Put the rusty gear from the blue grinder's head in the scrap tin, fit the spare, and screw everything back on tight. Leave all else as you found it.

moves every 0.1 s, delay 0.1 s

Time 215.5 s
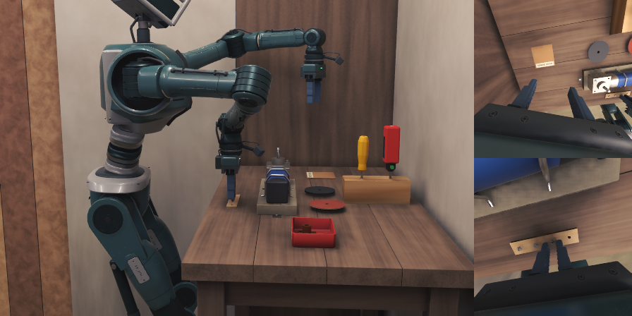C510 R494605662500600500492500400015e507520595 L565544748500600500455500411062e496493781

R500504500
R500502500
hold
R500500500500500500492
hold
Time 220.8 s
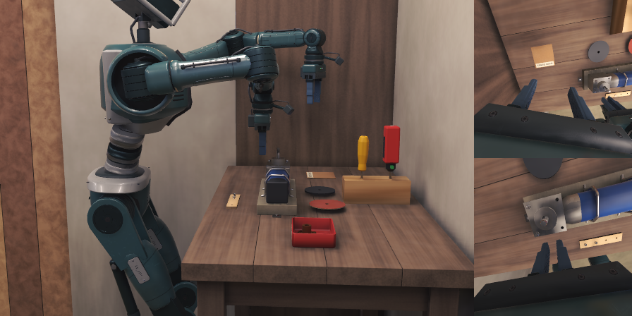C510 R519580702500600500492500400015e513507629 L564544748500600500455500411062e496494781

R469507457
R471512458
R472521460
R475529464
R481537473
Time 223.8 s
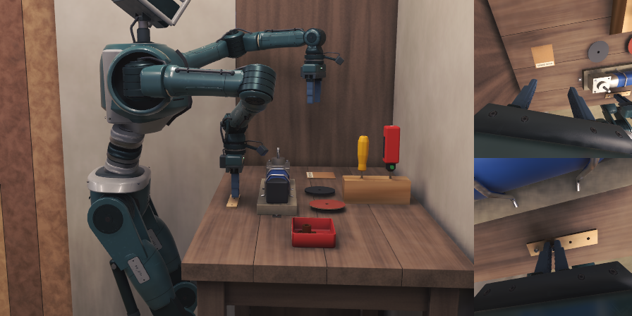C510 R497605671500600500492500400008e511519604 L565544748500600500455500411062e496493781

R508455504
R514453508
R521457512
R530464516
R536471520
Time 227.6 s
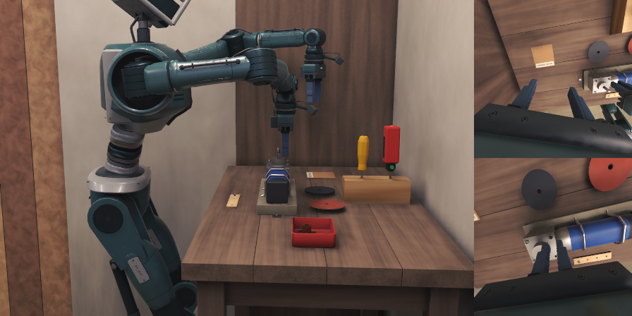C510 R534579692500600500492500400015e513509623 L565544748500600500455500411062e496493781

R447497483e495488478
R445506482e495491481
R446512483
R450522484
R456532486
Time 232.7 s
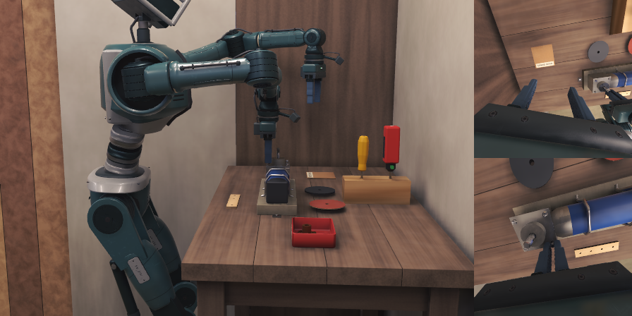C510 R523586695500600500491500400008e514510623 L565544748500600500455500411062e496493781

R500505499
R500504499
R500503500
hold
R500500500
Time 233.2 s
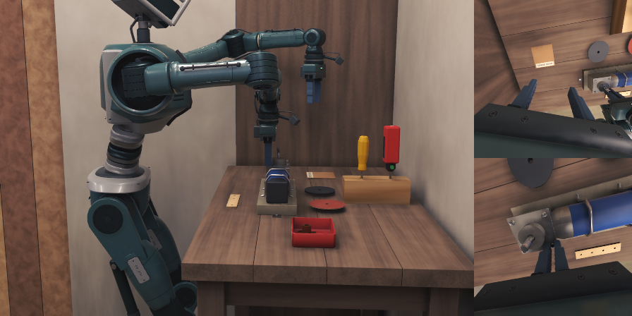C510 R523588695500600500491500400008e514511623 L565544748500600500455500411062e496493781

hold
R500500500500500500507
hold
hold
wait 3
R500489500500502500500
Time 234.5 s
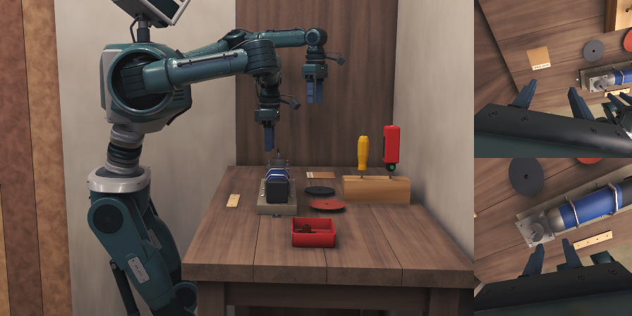C510 R524573692500600500473500404041e512503620 L565544741500600500448500415062e498493778

R515469472500519501500 L503500442500510500500e515498462
R517472468500519501500 L503500441500510500500e514497458
R518476466500519500500 L504499442500510500500e513500455
R520480465500519500500 L504500441500510500500e510503452
R520483463499519500500 L504501441500510500500
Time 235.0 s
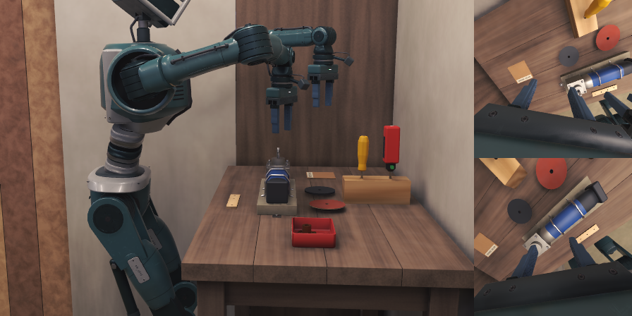C510 R533558676500600501442501419062e508495607 L567544711500600500434500425062e506493758

R521485461499519500500 L503500443500509499500
R521487461500519500500 L502500453500509499500
R521489461500519500500 L502500465500509500500
R521490461500519500500 L502501481500506500500
R522491461500519500500e490497484
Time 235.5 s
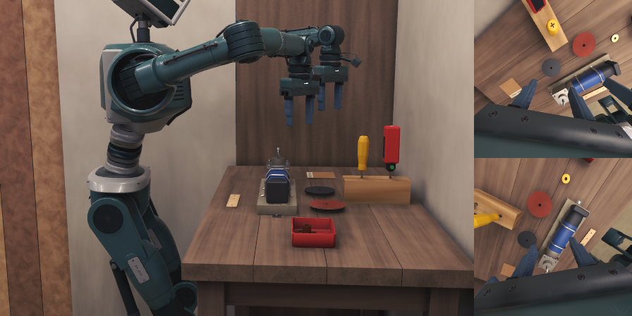C510 R542551658500600500420500441062e503494594 L568544687500600500423500436062e508497732

R522493461500519500500e491497486
R522493461499518500500 L500499501
R522494460499518500500
R522495460500519500500
R522496460500519500500
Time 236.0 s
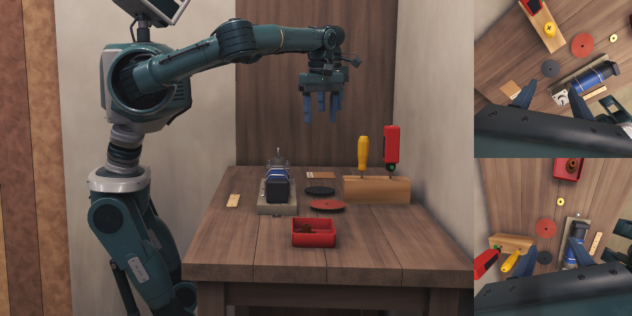C510 R554547638500600500404500471062e498493587 L568544686500600500422500438062e508497730

R522497460500519500500
R522497460500519500500
R521498460500519500500
R522498461499519499500
R522499460499519499500
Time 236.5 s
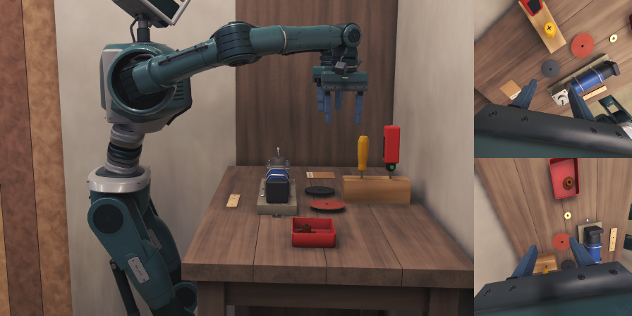C510 R566545614500600501400499509062e498495585 L568544686500600500422500438062e508497730

R522499461500519500500
R520500463500519500500
R517500470499518500500
R512500478499517500500
R506500488500511500500
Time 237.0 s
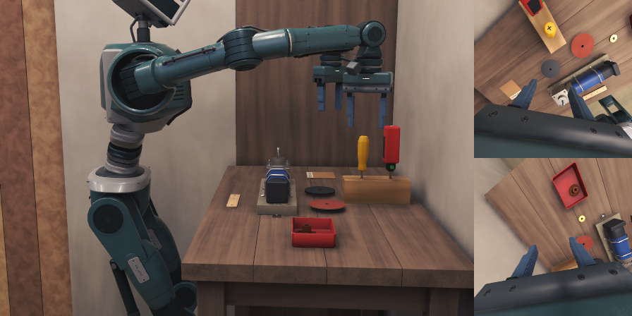C510 R577545596500600500409500542062e502498590 L568544686500600500422500438062e508497730

R502500496
hold
hold
hold
B500500501
B502500509
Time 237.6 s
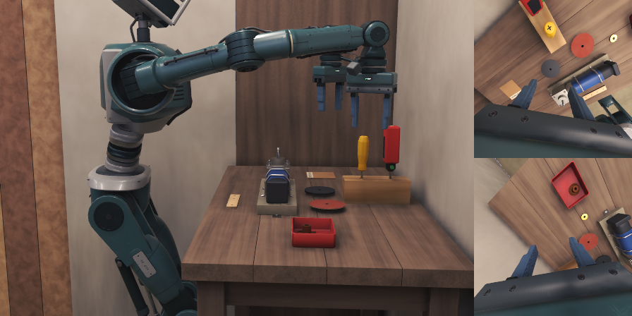C510 R578545594500600500412500548062e503499592 L568544686500600500422500438062e508497730

B504501523
B507501540
B510501554
B512502564
B512502570
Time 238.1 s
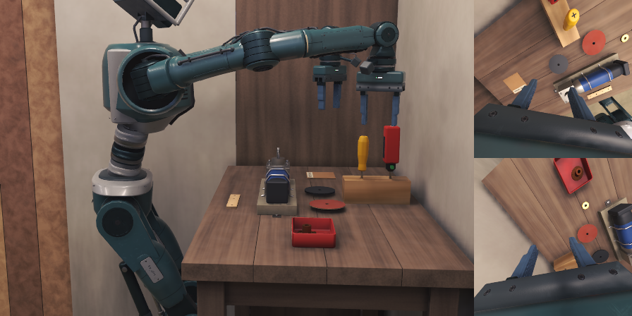C510 R588545611500600500408500539062e515499601 L570544701500600500428500430062e505497739

B512502571
B512502568
B511502560
B509501549
B506501534
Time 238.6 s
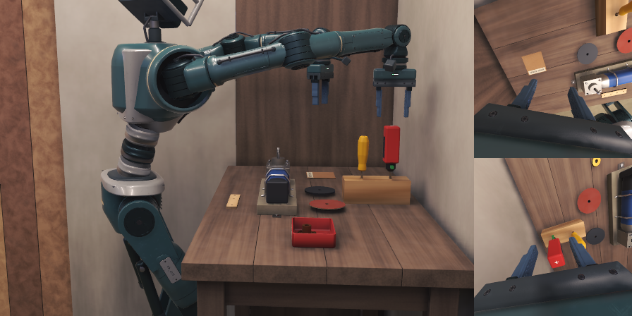C510 R606545652500600500401500517062e538499628 L568544735500600500446500416062e496497759

B503500517
hold
hold
hold
hold
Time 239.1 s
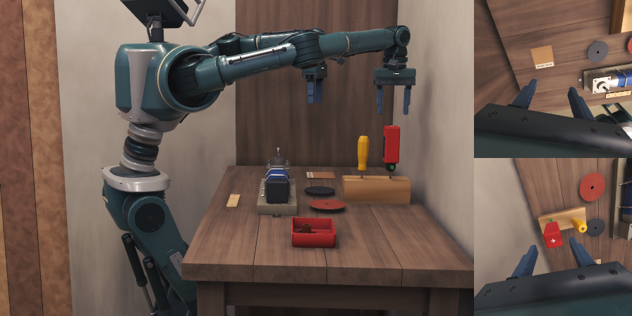C510 R611545667500600500400500509062e543499635 L566544747500600500453500412062e492497764

R501513504499499500500
R502528505
R502544504499499500500
R501548502
R500541500
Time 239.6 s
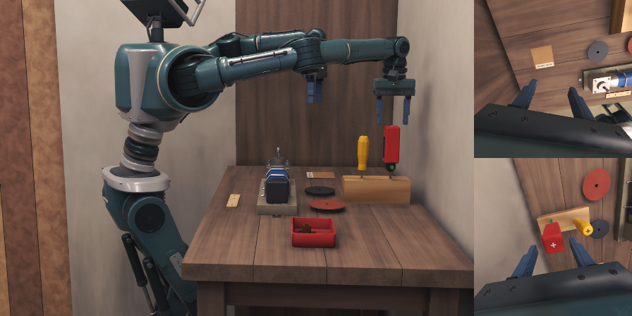C510 R611555669500600499400500508062e544503635 L566544747500600500453500412062e493497764

R500527500
R500513500
hold
hold
R500499500500500500460
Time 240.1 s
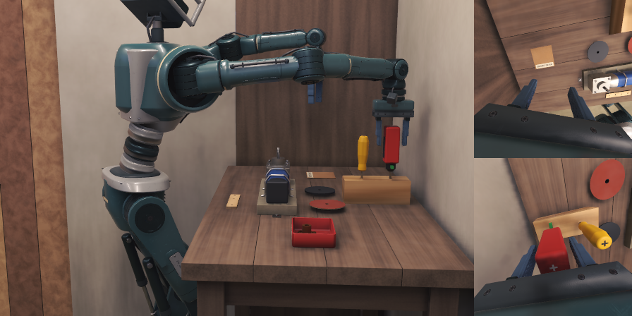C510 R611568669500600499400500507062e545509634 L566544747500600500453500412062e493497764

R500500500500500500460
R500500500500500500460
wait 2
R500500500500500500460
R500500500500500500460
R500500500500500500460
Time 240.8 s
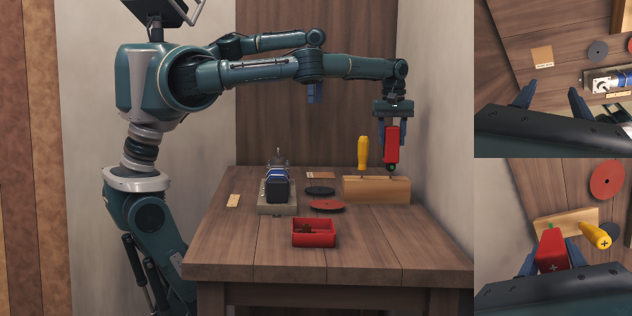C510 R611568669500600499400500507047e545509634 L566544747500600500453500412062e493497764

R500500500500500500490
R500500500500500500490
R500500500500500500490
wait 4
R500488500 L498500489496501494516
R500475500 L495500477493501487500
R500458501 L488498465491502484500
R499448501 L484498456490502484500
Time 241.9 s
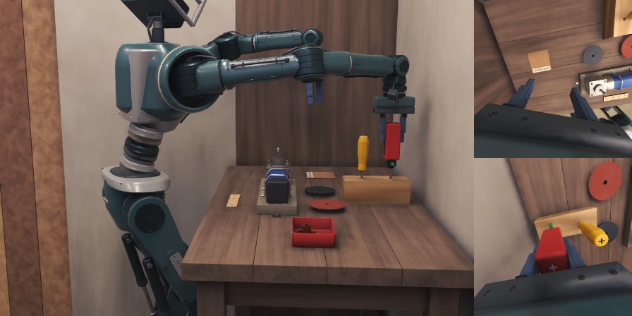C510 R612564668500600499400500508042e545507634 L565544743509600496452500412075e489496772

R499443500500501500500 L483498450490502485500e486494523
R497445500500502500500 L482499449490502485500e489493515
R493445500500504500500 L482499449490502485500e491494511
R489446499500506500500 L482499450490502485500e494495506
R483448500500508500500 L482499450490502485500
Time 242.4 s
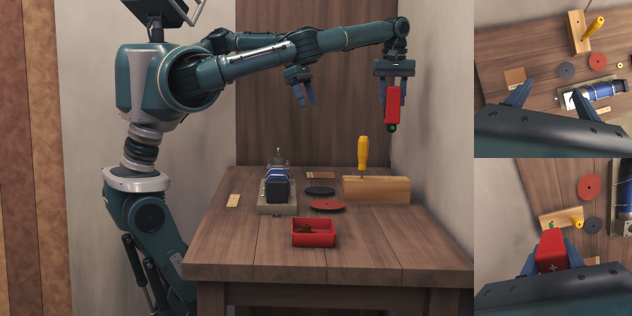C510 R610536669500600499401500511042e543495640 L556544718535591478449499414078e483492783

R477451499500508500500 L482500451491502485500
R469456499500508500500 L482500450490502484500
R461463498501508500500 L482501450490502484500
R454473498501508500500e485482458 L482503451490502485500
R449482498500507500500e480481458 L484505454491501485500
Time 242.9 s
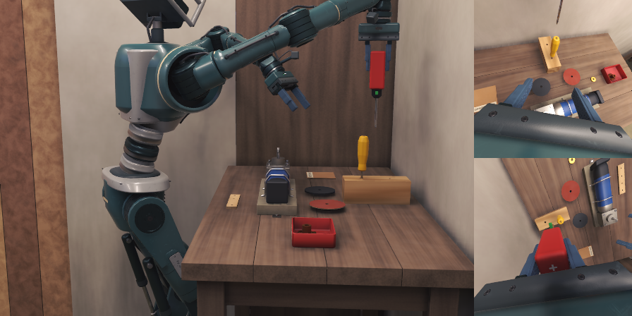C510 R597512668500600499403500525042e537484631 L547544692558573462446499416078e483490780

R446492499500507501500e480487459 L487507464490501485500
R446501499500508501500e483496462 L491507475490501486500
R449512500500508501500e486504465 L497504488494501491500
R452522500501508501500e488509468 L500501496498501496500
R458533499501508501500
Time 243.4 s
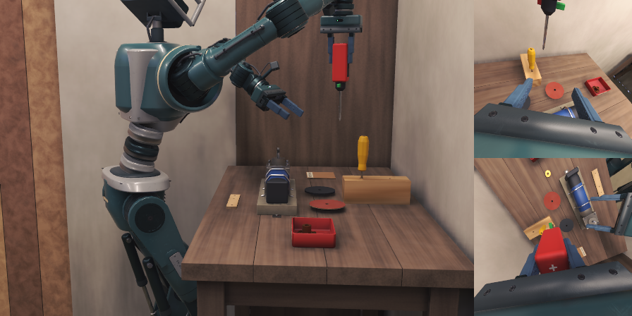C510 R572508667501600499407501537042e528479610 L541547676571552452444499417078e490501775

R467541499500508501500
R478548500500508501500
R486550500501508501500
R492543500501508501500
R496532500500507500500
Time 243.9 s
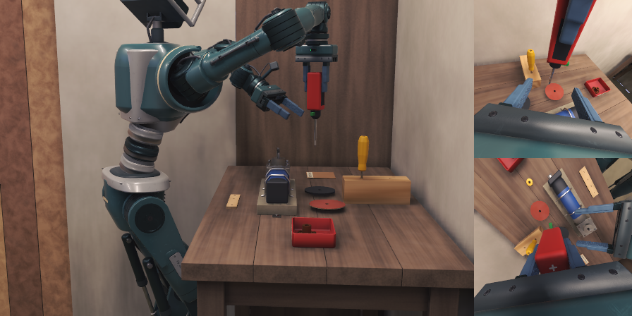C510 R555529667500600500413500550042e526488598 L541547675571550451443500418078e490502775

R499516501500504500500
R500505501
R500499500
hold
hold
hold
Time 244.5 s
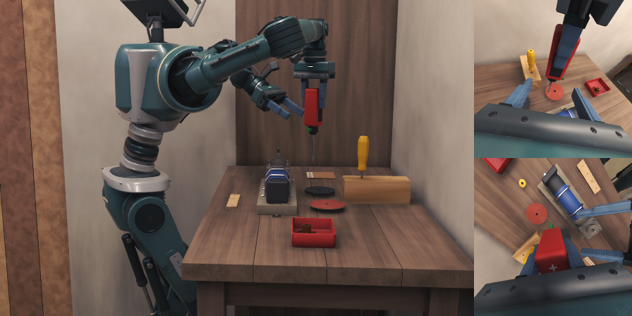C510 R553540667500600500417500556042e527491597 L541547675571550451443500418078e490502775

L506505493
L514510486
L524517480
L529520478
L525518482e509514476
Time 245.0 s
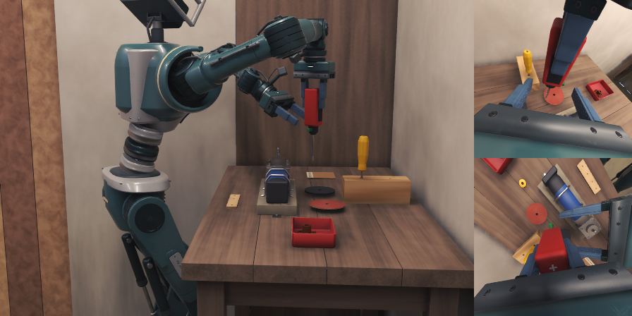C510 R553540667500600500417500556042e527491597 L548552669571550451443500418078e493505770

L518512490e505508485
L512506500e502504494
L509503506e500501501
L508501509e499499504
L506500509
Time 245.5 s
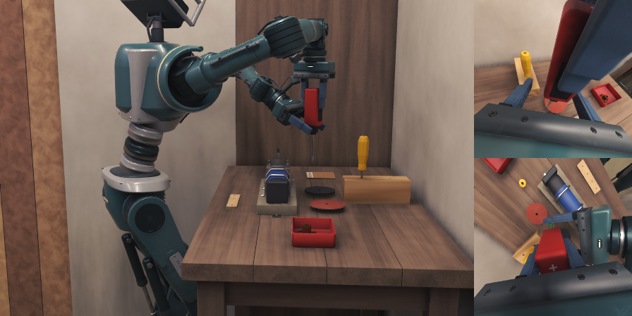C510 R554540667500600500417500556042e527491597 L556556667571550451443500418078e495509763

L504499507
L501498504
L492496500
L483492501
L474485508
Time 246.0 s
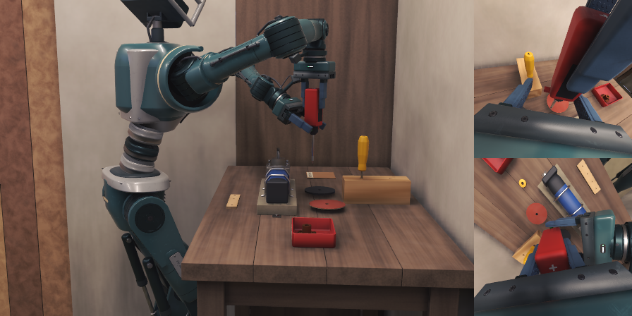C510 R554540667500600500417500556042e527491597 L557556669571550451443500418078e494509765

L469480514e491484520
L472481516e490483520
L479486512e492488515
L489493506e496495507
Le498497503
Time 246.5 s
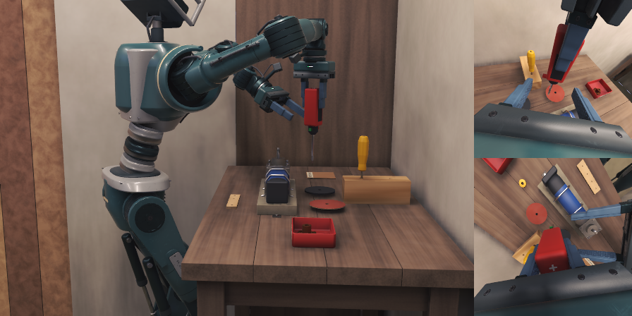C510 R553540667500600500417500556042e527491597 L543547675571550451443500418078e490502774

hold
hold
L502496509504499506500
L505492519508498512500
L510490532509498515500
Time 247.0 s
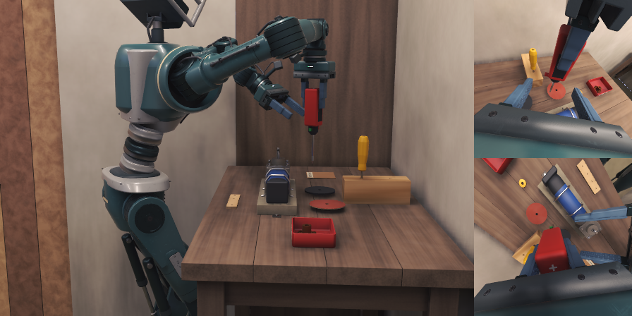C510 R554540667500600500417500556042e527491597 L543546678569556454444500417078e489499775

R499499501 L513493542509498516500
R495499509 L516496550509498516500
R489499519 L516498550509498516500
R482499530 L515500550509498516500
R477499538500501500500 L514500550509498516500
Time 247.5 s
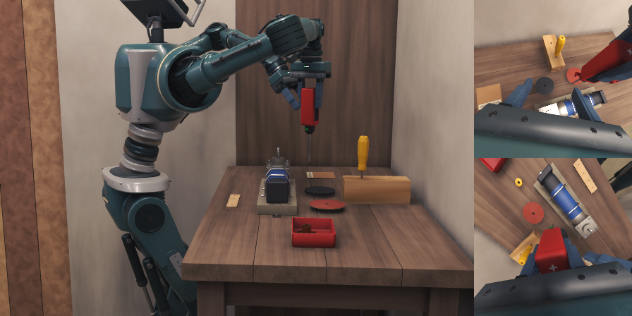C510 R550540672500600500417500556042e528490600 L551543701551579467448499415078e482487780

R475499542 L514501550509498516500
R476500541e509483535 L514501550509498516500
R480500533e506485530 L515501550509499515500
R485500524 L515501550510499515500
R492500513 L515501550510498515500
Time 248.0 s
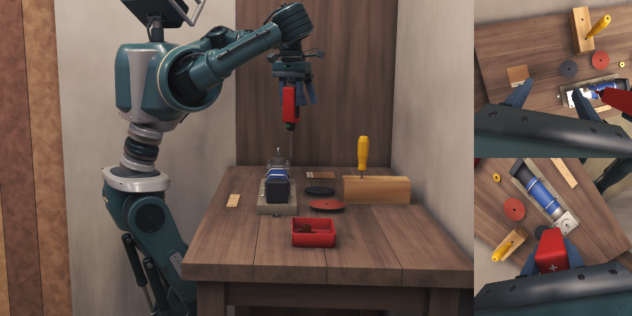C510 R540540690500600500418500557042e533482616 L558543725530594481451498413078e482491782

L514502548510497515500
L512502541510498515500
L507500530509498514500
L503500516506499509500
L501500506503499503500
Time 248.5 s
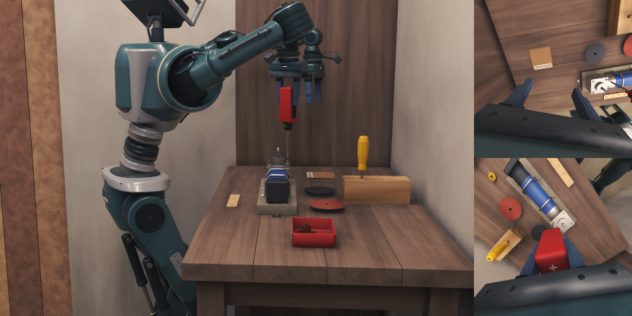C510 R538541694500600500418500557042e533482619 L564544748501600498454499411078e490495769

hold
hold
R500505500
R500511500
R500513500
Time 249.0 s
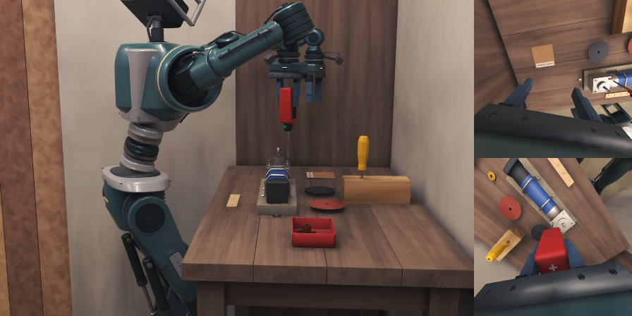C510 R538541694500600500418500557042e534482619 L565544749500600500455500411078e491496766

R500511500
R499509500
R499510500
R500511500
hold
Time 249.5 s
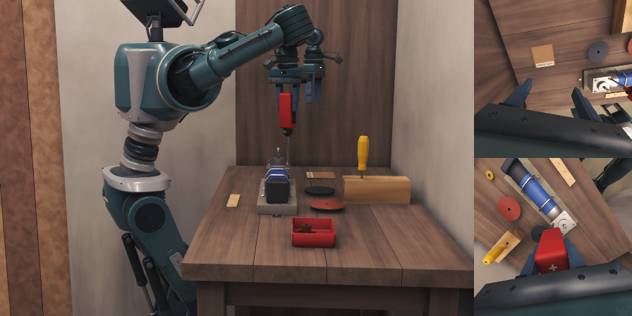C510 R537545694501600499418501557042e535483619 L564543748501600500455500411078e491496766

hold
hold
hold
hold
hold
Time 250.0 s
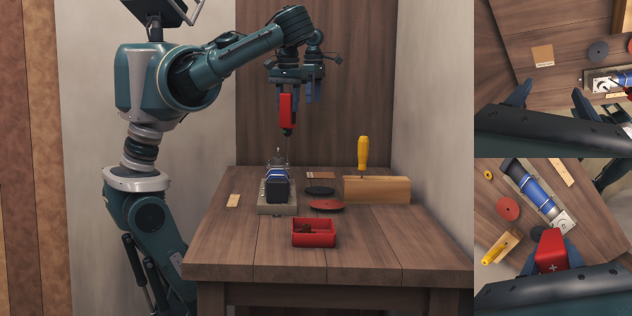C510 R538545694500600500418500557042e535484619 L564544748501600500455500411078e491496767

hold
hold
R502511500
hold
hold
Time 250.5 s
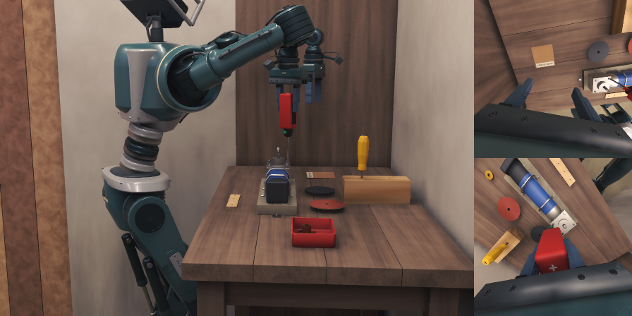C510 R538545694501600499418501557042e535484619 L564543748501600500455500411078e491496767

hold
R502511500
hold
hold
hold
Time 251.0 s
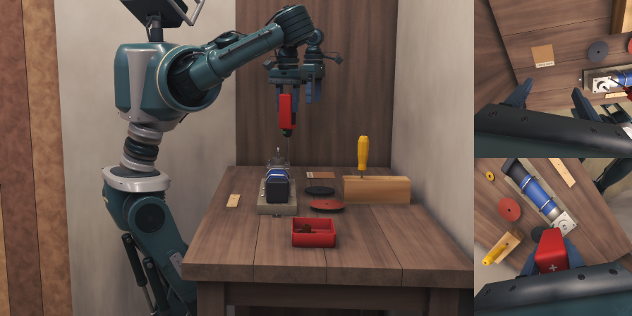C510 R537546694500600499418501557042e535484620 L564543748501600500455500411078e491496766

R502511500
hold
hold
hold
hold
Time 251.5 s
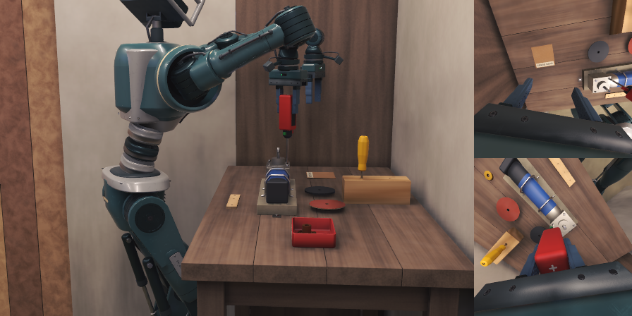C510 R537547694500600499418500557042e535484619 L564543748501600500455500411078e491496766

hold
hold
hold
hold
hold
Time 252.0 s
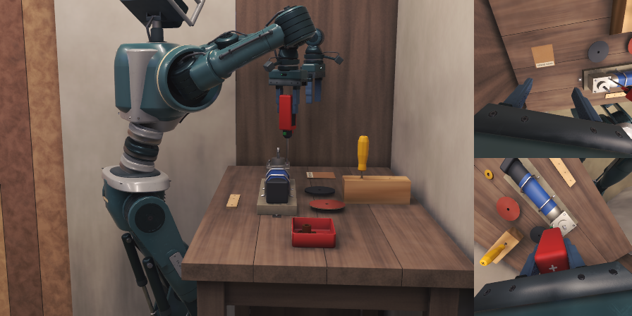C510 R537547694500600499417500556042e535484619 L564543748501600500455500411078e491496766

hold
hold
hold
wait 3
R501502500
R501497500
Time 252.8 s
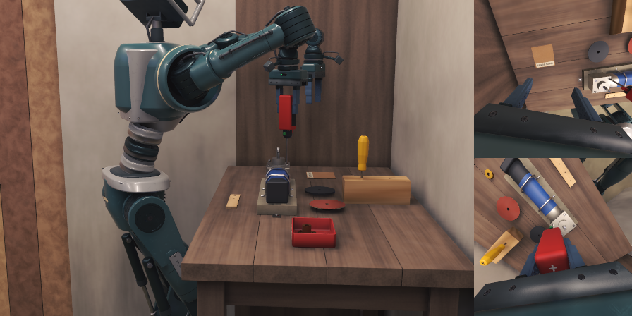C510 R537547694500600499417500556042e535484619 L564543748501600500455500411078e491496766

R501493500501499500500
R501489502501497500500
R502484509
R503487517500500499500
R504493526500502499500
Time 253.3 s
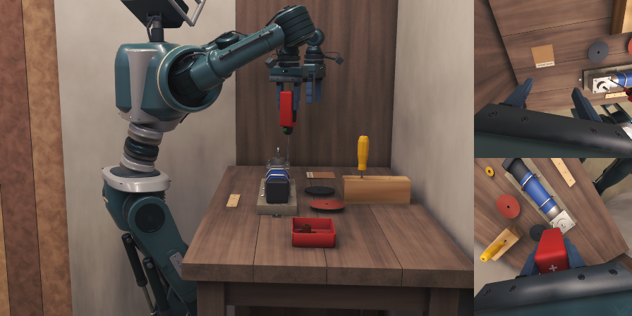C510 R538543695500600500416500554042e535483620 L565543748501600500455500411078e491496766

R502499530500503500500e503493531
R499505524e502496526
R498508515500502500500
R499509507
R500508502
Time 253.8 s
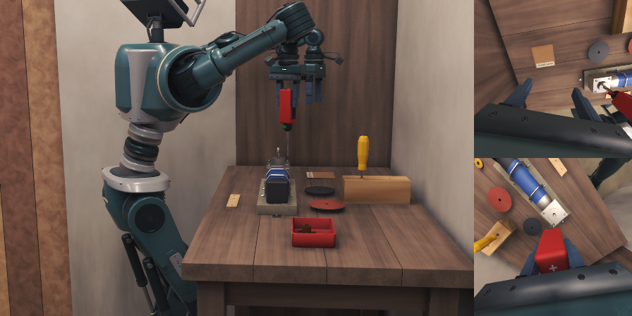C510 R539544707500600500418500557042e536481632 L565544749500600500455500411078e491496766

R500509500
R500508500
R500508500
hold
R501508500
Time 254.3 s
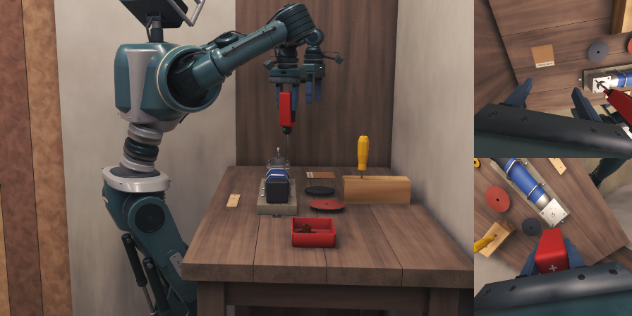C510 R538546708501600500418501557042e537482633 L564543748501600500455500411078e491496766

hold
hold
hold
hold
R501508500
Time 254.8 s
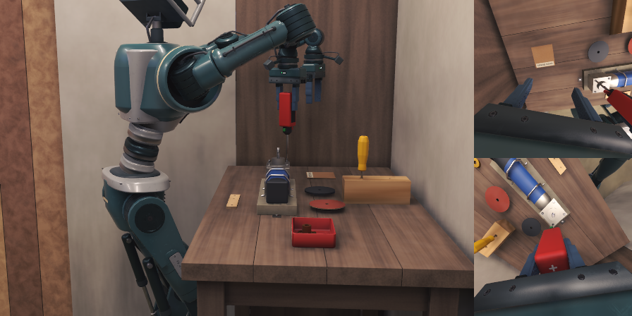C510 R538546708500600500418501557042e537482633 L564544748501600500455500411078e491496766

hold
R501508500
hold
hold
R501508500
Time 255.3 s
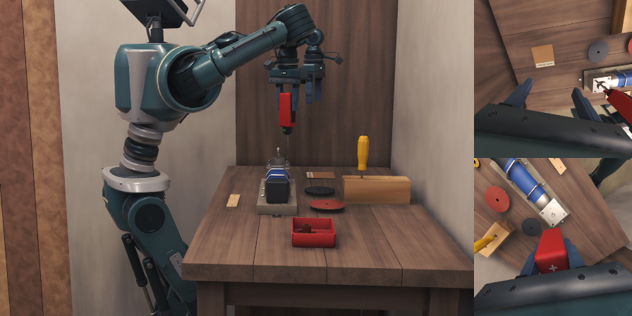C510 R539546708500600500418501557042e537482633 L564543748501600500455500411078e491496766

hold
R501508500
hold
R500509500
hold
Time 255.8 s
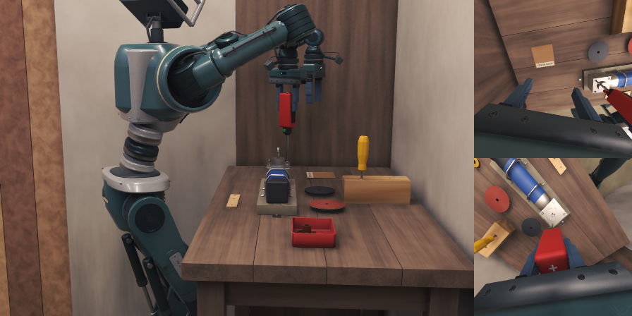C510 R539546708500600500418500557042e537482633 L564543748501600500455500411078e491496766

hold
hold
hold
hold
R501508500
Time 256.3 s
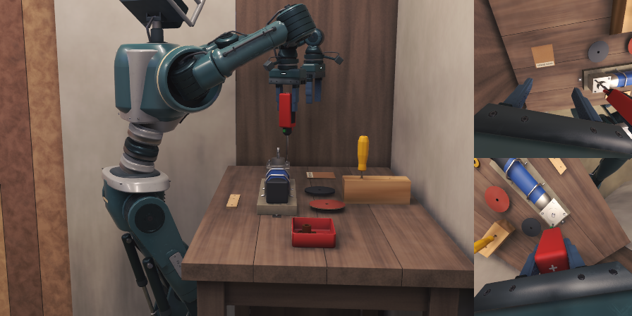C510 R538547708501600500418501557042e537482633 L564543748501600500455500411078e491496766

hold
hold
hold
hold
hold
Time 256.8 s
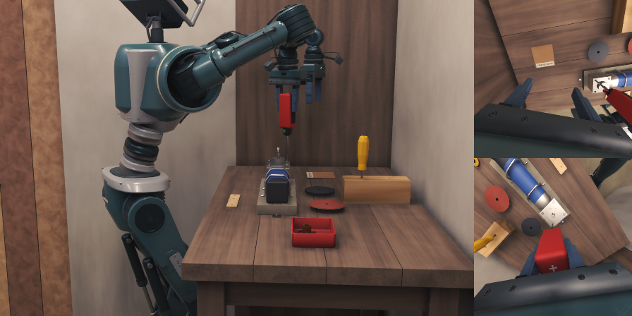C510 R538547708501600500418501557042e537482633 L564543748501600500455500411078e491496766

hold
hold
hold
hold
R501502500
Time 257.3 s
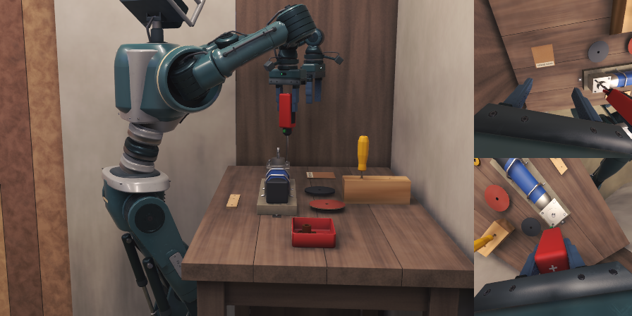C510 R538547708501600499417501556042e537482634 L564543748501600500455500411078e491496766

R501497499
R501492499501499500500
R499488500501497500500
R492484503
R482488504
